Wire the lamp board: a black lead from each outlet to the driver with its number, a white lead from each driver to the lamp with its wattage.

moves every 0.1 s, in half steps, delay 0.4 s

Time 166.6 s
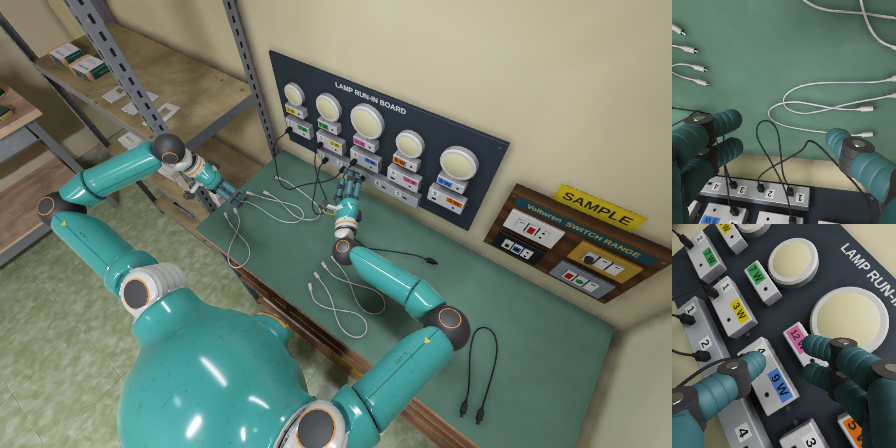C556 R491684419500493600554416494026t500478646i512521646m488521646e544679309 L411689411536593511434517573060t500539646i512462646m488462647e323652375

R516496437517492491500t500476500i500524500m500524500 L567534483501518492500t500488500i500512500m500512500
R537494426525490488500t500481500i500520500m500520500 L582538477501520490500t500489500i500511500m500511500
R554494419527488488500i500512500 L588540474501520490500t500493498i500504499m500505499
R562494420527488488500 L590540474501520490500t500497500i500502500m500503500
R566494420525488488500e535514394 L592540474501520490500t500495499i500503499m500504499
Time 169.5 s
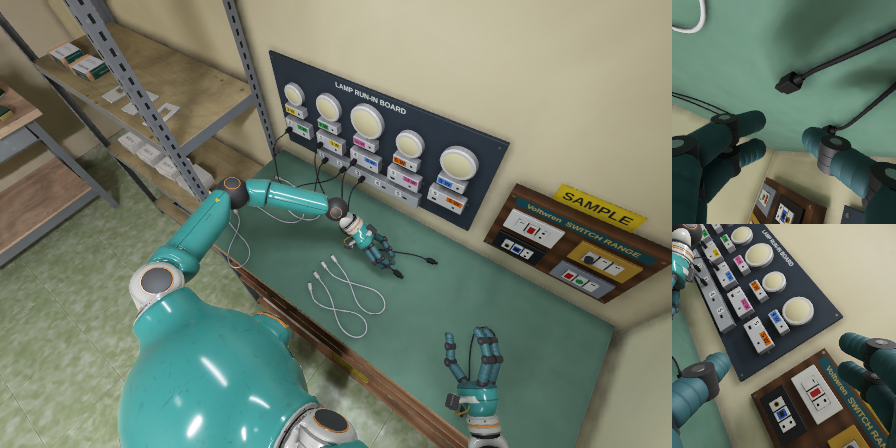C556 R555689304497485599551415489079t500452646i512547647m488548647e536633211 L524737379568561459525533591026t500522646i512479647m488479646e413680406

hold
L502502498i500501500
L511514491
L521528483500502500500t500498500i500503500m500502500
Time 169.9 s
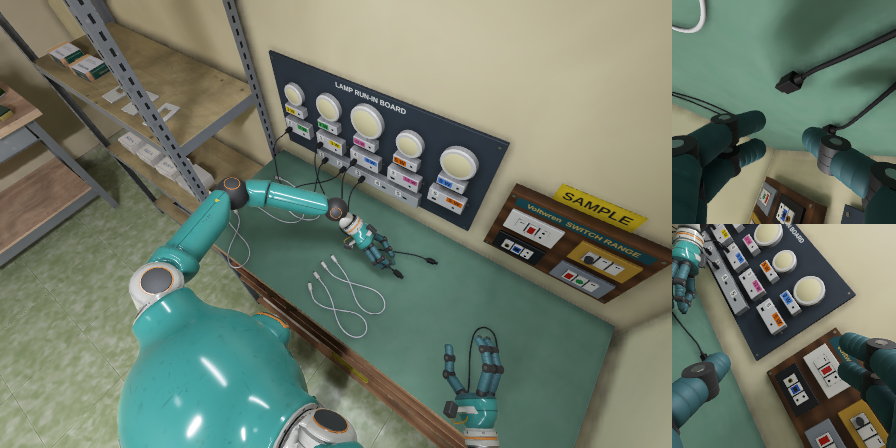C556 R555690301501492600554416493079t500452646i512547647m488548647e533630210 L524737379568562459525533591026t500522646i512479647m488479646e413680406

L523538484t500495499i500503499m500503499
L521540485t500497500i500502500m500503500
L513534491t500496499i500504499m500503500
L506526496t500501500i500501500m500500501
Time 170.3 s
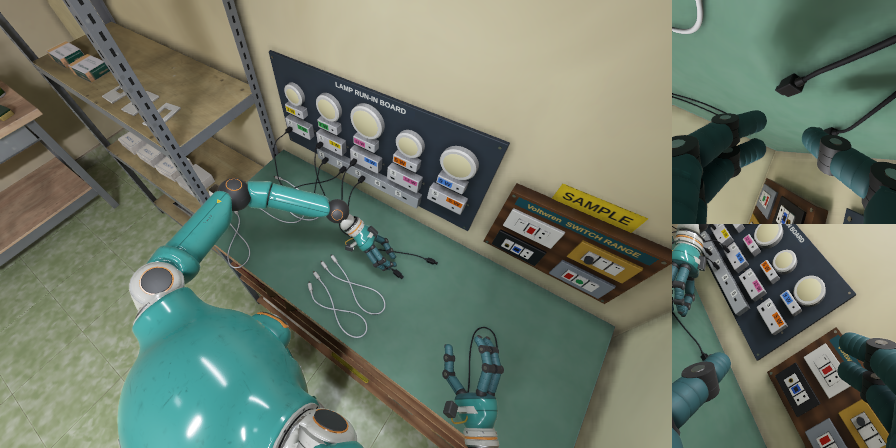C556 R554690301501492600554416493079t500452646i512547647m488548647e533630210 L527740377567561459525533591025t500522646i512480647m488480646e415683405

L502518498t500501500
L500516500502502500500
L500508500
L500502500500500500500
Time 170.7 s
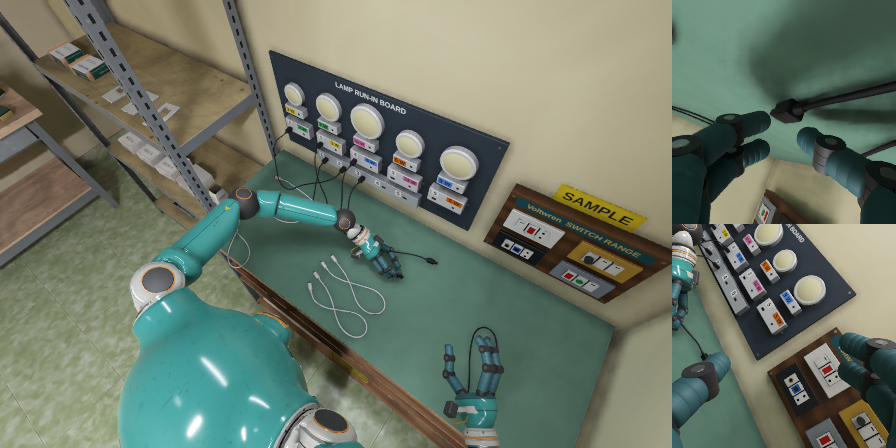C556 R554690301501492600554416493079t500452646i512547647m488548647e533630210 L530748375567561459525533591018t500518645i512483646m488482646e419689402

Lt500501501
Li500499500
Lt500499501i500501501m500502500
Lt500498500i500502500m500504499
L498502500t500493498i500506499m500507498
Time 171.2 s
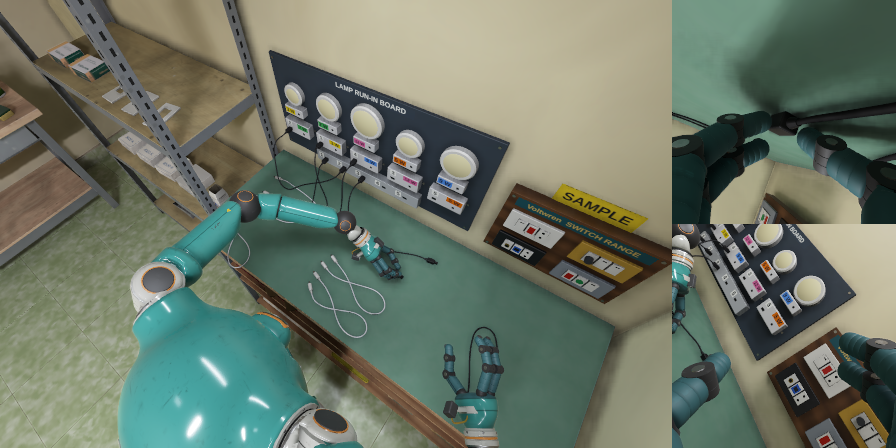C556 R554690301501492600554416493079t500452646i512547647m488548647e533630210 L530749375567561459526532591019t500518645i512483646m488482647e419690402

L498504500t500488495i500510496m500511496
Lt500485493i500513495m500512495
Lt500493497i500509497m500505498
Lt500499500i500507498m500499501
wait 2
